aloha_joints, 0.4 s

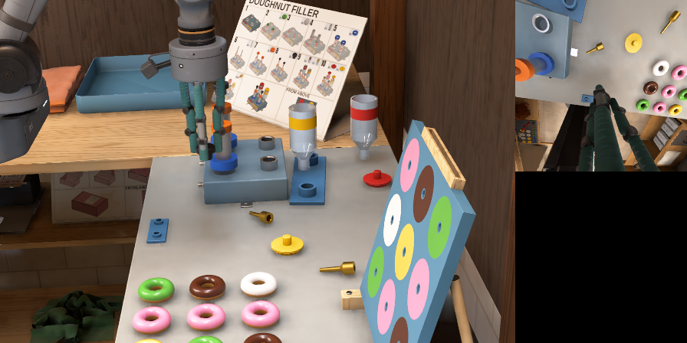R joints 49 -61 21 117 -13 49 -55, 474 -51 169, 0 0 -100, 82 -57 0, 34. Torso joints 803. Camera 553 -1496 764, 1 91 -41, 100 -3 -4
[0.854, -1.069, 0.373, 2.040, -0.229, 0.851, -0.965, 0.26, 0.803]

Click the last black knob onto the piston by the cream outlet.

[0.657, -1.065, 0.334, 1.902, -0.285, 1.063, -0.842, 0.19, 0.803]
